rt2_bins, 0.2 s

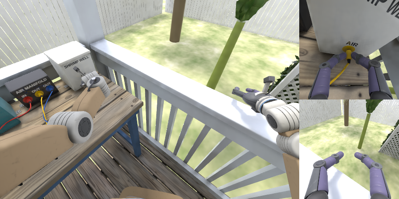R 566 -310 986, 91 0 -43, 0 -100 0, 27, tips 0 -22 146, 0 22 147. L 633 481 878, 58 62 -53, 81 -45 38, 10, tips 0 13 146, 0 -14 146. Base. Head 10 48. Camera 98 12 1379, 66 12 -75, 17 -99 0

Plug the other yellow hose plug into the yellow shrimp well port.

0 128 129 128 128 128 128 200 128 128 128 128 128 128 127 126 127 128 128 126 219 128 131 128 128 126 128 128 128 128 128 128
